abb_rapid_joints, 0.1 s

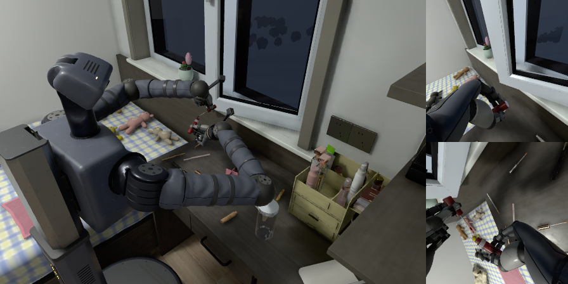R joints 70 39 -75 104 93 -41 125, 528 44 202, -10 99 -3, 46 2 -89, 11, tips 15 31 124, 24 58 125, 7 58 125, -10 43 56, -22 42 51. L joints 92 12 -83 82 41 -107 130, 661 53 252, 43 -12 -90, -45 -89 -10, 12, tips 15 -31 125, 24 -59 126, 6 -59 125, -10 -43 56, -22 -42 51. Torso joints 606. Base. Camera -239 -703 880, 63 52 -57, 64 -77 0
T_ROB_R: MoveAbsJ [70.2,38.9,-75.3,103.9,92.7,-41.4,125.4], vmax, fine, tool0;
T_ROB_R: g_MoveTo 11.5;
T_ROB_R: Set_thumb [14.8,31.4,124.3];
T_ROB_R: Set_index [23.8,57.7,125.4];
T_ROB_R: Set_middle [6.8,58.1,124.9];
T_ROB_R: Set_ring [-9.9,43.4,55.7];
T_ROB_R: Set_little [-21.7,41.7,50.8];
T_ROB_L: MoveAbsJ [91.5,11.8,-82.7,82.1,41.0,-107.0,129.6], vmax, fine, tool0;
T_ROB_L: g_MoveTo 12.3;
T_ROB_L: Set_thumb [14.8,-31.4,124.6];
T_ROB_L: Set_index [23.7,-58.6,125.6];
T_ROB_L: Set_middle [6.0,-58.9,125.2];
T_ROB_L: Set_ring [-9.7,-42.8,55.7];
T_ROB_L: Set_little [-22.1,-41.7,51.1];
Set_torso [606.1];
Set_base [0.0,0.0,0.0];

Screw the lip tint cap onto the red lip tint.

T_ROB_R: MoveAbsJ [67.6,38.8,-75.9,105.8,87.6,-35.5,131.0], vmax, fine, tool0;
T_ROB_R: g_MoveTo 0.0;
T_ROB_R: Set_thumb [16.9,47.6,119.2];
T_ROB_R: Set_index [22.1,49.1,122.2];
T_ROB_R: Set_middle [5.7,51.3,122.0];
T_ROB_R: Set_ring [-10.1,43.6,55.5];
T_ROB_R: Set_little [-21.1,40.9,51.4];
T_ROB_L: MoveAbsJ [96.8,5.4,-88.2,71.3,48.8,-113.3,141.7], vmax, fine, tool0;
T_ROB_L: g_MoveTo 0.1;
T_ROB_L: Set_thumb [16.6,-49.1,119.0];
T_ROB_L: Set_index [21.9,-50.7,122.9];
T_ROB_L: Set_middle [5.6,-50.9,121.8];
T_ROB_L: Set_ring [-9.9,-42.2,56.3];
T_ROB_L: Set_little [-21.4,-40.9,51.8];
Set_torso [605.2];
